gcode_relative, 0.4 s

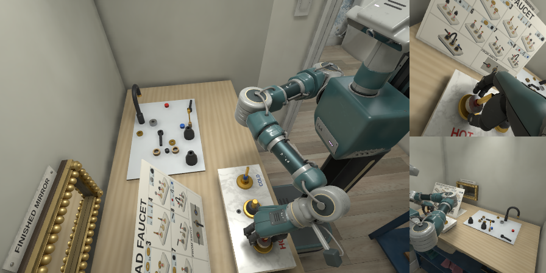R 394 291 85, 2 2 -100, 99 -14 2, 41, tips 13 17 125, 24 73 125, 6 73 125, -10 43 56, -22 42 51. Base. Camera 566 456 717, -7 -67 -74, -99 12 -2

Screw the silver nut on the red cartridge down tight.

G91 G1 X-0.4 Y0.8 Z-0.9 A-0.6 B0.1 C26.0 S40.4
M100 (thumb) 1.0 0.9 0.0
M100 (index) 0.0 1.4 0.1
M100 (middle) 0.0 1.3 0.0
M100 (ring) 0.6 -1.9 5.8
M100 (little) 0.6 -2.7 6.6
